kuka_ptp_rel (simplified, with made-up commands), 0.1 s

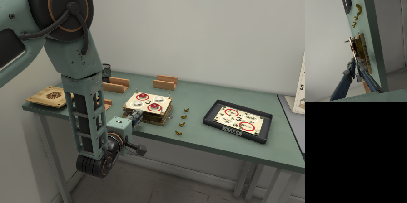R joints 10 59 1 122 -15 -82 -92, 657 -26 58, 98 10 -14, -14 -2 -99, 8. Torso joints 302. Base. Camera 118 -325 478, 79 35 -51, 42 -91 1

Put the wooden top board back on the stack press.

PTP_REL {A1 -0.82, A2 0.30, A3 0.73, A4 0.50, A5 1.25, A6 -0.92, A7 -0.54}
GRIP(13.0)
